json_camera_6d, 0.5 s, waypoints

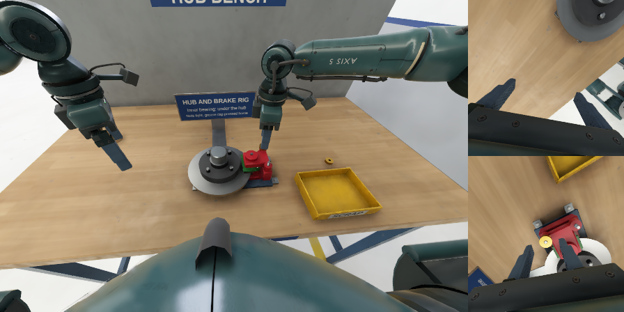R 93 -52 468, 0 69 73, -15 72 -68, 48. L -260 -18 356, 0 70 72, 57 59 -57, 110. Base. Head -5 46. Camera 412, 0 -69 -72
{"right": {"position": [0.093, -0.052, 0.468], "rotation": [0.989, 0.105, -0.105, -0.149, 0.717, -0.681], "gripper": 0.048}, "left": {"position": [-0.260, -0.018, 0.356], "rotation": [0.819, -0.410, 0.402, 0.574, 0.588, -0.570], "gripper": 0.110}, "base": [0.000, 0.000, 0.000], "head": [-0.089, 0.803]}

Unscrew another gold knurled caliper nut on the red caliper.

{"right": {"position": [0.093, -0.033, 0.488], "rotation": [0.989, 0.104, -0.101, -0.145, 0.718, -0.681], "gripper": 0.037}, "left": {"position": [-0.260, -0.018, 0.356], "rotation": [0.819, -0.410, 0.402, 0.574, 0.588, -0.570], "gripper": 0.110}, "base": [0.000, 0.000, 0.000], "head": [-0.089, 0.803]}
